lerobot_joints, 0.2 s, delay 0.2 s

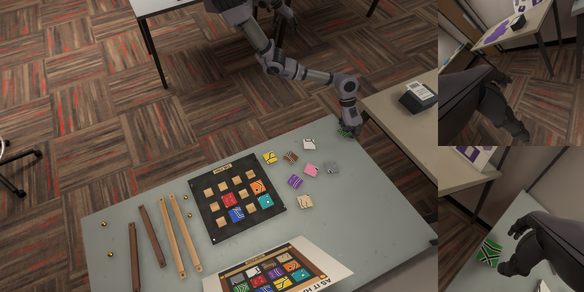R joints 26 -8 54 -41 -62 65, 605 -267 68, -1 -1 -100, 65 -76 0, 62, tips 15 8 124, 24 85 126, 5 85 126, -11 40 66, -27 38 59. L joints -50 21 135 1 -47 20, 230 320 121, 1 0 -100, -100 0 -1, 96, tips 15 12 123, 26 -105 124, 5 -106 125, -16 -106 122, -40 -102 103. Torso joints 577. Base. Camera 230 -1007 1031, -16 47 -87, 97 25 -5
{"right_j1.pos": 26.4, "right_j2.pos": -8.2, "right_j3.pos": 54.0, "right_j4.pos": -41.5, "right_j5.pos": -62.0, "right_j6.pos": 65.2, "right_grip.pos": 64, "right_thumb_x.pos": 14.9, "right_thumb_y.pos": 8.3, "right_thumb_z.pos": 124.4, "right_index_x.pos": 23.9, "right_index_y.pos": 84.9, "right_index_z.pos": 125.7, "right_middle_x.pos": 5.0, "right_middle_y.pos": 85.5, "right_middle_z.pos": 125.5, "right_ring_x.pos": -11.3, "right_ring_y.pos": 39.9, "right_ring_z.pos": 65.8, "right_little_x.pos": -27.0, "right_little_y.pos": 37.6, "right_little_z.pos": 59.4, "left_j1.pos": -50.1, "left_j2.pos": 20.7, "left_j3.pos": 134.7, "left_j4.pos": 1.1, "left_j5.pos": -47.2, "left_j6.pos": 20.1, "left_grip.pos": 100, "left_thumb_x.pos": 15.0, "left_thumb_y.pos": 12.0, "left_thumb_z.pos": 123.1, "left_index_x.pos": 25.9, "left_index_y.pos": -105.5, "left_index_z.pos": 124.4, "left_middle_x.pos": 5.0, "left_middle_y.pos": -106.2, "left_middle_z.pos": 125.3, "left_ring_x.pos": -16.1, "left_ring_y.pos": -106.3, "left_ring_z.pos": 121.7, "left_little_x.pos": -39.7, "left_little_y.pos": -102.0, "left_little_z.pos": 103.2, "t1.pos": 576.8, "forward.pos": 0.0, "left.pos": 0.0, "turn_left.pos": 0.0}

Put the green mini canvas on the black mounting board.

{"right_j1.pos": 28.2, "right_j2.pos": -8.9, "right_j3.pos": 48.8, "right_j4.pos": -41.7, "right_j5.pos": -57.2, "right_j6.pos": 64.5, "right_grip.pos": 65, "right_thumb_x.pos": 14.9, "right_thumb_y.pos": 8.0, "right_thumb_z.pos": 124.4, "right_index_x.pos": 23.6, "right_index_y.pos": 85.1, "right_index_z.pos": 125.7, "right_middle_x.pos": 5.0, "right_middle_y.pos": 85.6, "right_middle_z.pos": 125.5, "right_ring_x.pos": -11.5, "right_ring_y.pos": 39.9, "right_ring_z.pos": 65.9, "right_little_x.pos": -27.1, "right_little_y.pos": 37.6, "right_little_z.pos": 59.5, "left_j1.pos": -50.2, "left_j2.pos": 20.9, "left_j3.pos": 134.7, "left_j4.pos": 1.2, "left_j5.pos": -47.1, "left_j6.pos": 20.2, "left_grip.pos": 100, "left_thumb_x.pos": 15.0, "left_thumb_y.pos": 12.0, "left_thumb_z.pos": 123.1, "left_index_x.pos": 25.9, "left_index_y.pos": -105.4, "left_index_z.pos": 124.4, "left_middle_x.pos": 5.0, "left_middle_y.pos": -106.2, "left_middle_z.pos": 125.3, "left_ring_x.pos": -16.1, "left_ring_y.pos": -106.3, "left_ring_z.pos": 121.7, "left_little_x.pos": -39.7, "left_little_y.pos": -102.0, "left_little_z.pos": 103.2, "t1.pos": 576.8, "forward.pos": 0.1, "left.pos": -0.1, "turn_left.pos": 0.0}
